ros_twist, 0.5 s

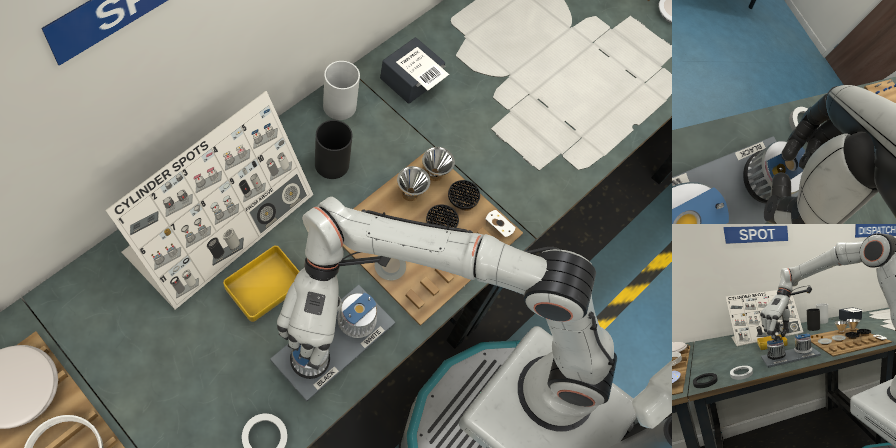R 503 301 91, 2 0 -100, -47 88 -1, 7, tips 24 46 154, 25 88 157, 9 61 105, -14 56 94, -30 55 85. Base. Camera 214 678 1566, 26 -36 -89, -76 -65 4

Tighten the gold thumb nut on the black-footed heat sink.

twist: {linear: {x: 0.000, y: 0.002, z: -0.008}, angular: {x: 0.01, y: -0.02, z: 0.49}}
gripper: {position: 0.008}
thumb: {thumb_x: 0.000, thumb_y: 0.000, thumb_z: 0.000}
index: {index_x: 0.000, index_y: 0.000, index_z: 0.000}
middle: {middle_x: 0.000, middle_y: 0.000, middle_z: 0.000}
ring: {ring_x: 0.000, ring_y: 0.000, ring_z: 0.000}
little: {little_x: 0.000, little_y: 0.000, little_z: 0.000}
cmd_vel: {linear: {x: 0.000, y: 0.000}, angular: {z: 0.000}}
